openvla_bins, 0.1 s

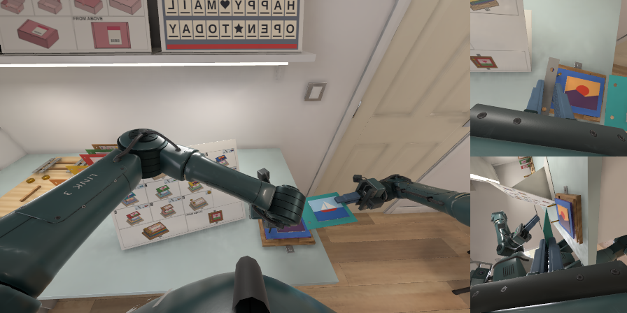R 350 150 529, -97 23 1, 18 76 63, 4. L 89 169 493, -4 37 93, 100 -2 5, 18. Base. Head 4 39. Camera 557, 0 -78 -63

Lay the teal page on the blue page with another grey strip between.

128 128 128 128 128 128 1 130 133 131 128 128 128 20 128 128 128 128 128
